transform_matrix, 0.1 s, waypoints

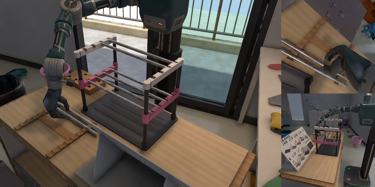R 638 -82 844, -43 1 -90, 90 0 -43, 19, tips 15 30 125, 24 64 126, 7 64 125, -10 40 66, -21 39 60. Base. Camera 1080 688 1536, -65 -50 -58, -62 78 2
matrix: 0.001 0.901 -0.434 0.638 1.000 0.001 0.005 -0.082 0.005 -0.434 -0.901 0.844; gripper: 0.019; thumb: 0.015 0.030 0.125; index: 0.024 0.064 0.126; middle: 0.007 0.064 0.125; ring: -0.010 0.040 0.066; little: -0.021 0.039 0.060
base: 0.000 0.000 0.000

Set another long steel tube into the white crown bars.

matrix: 0.003 0.903 -0.429 0.634 1.000 -0.002 0.003 -0.082 0.002 -0.429 -0.903 0.833; gripper: 0.018; thumb: 0.015 0.031 0.125; ring: -0.010 0.040 0.065
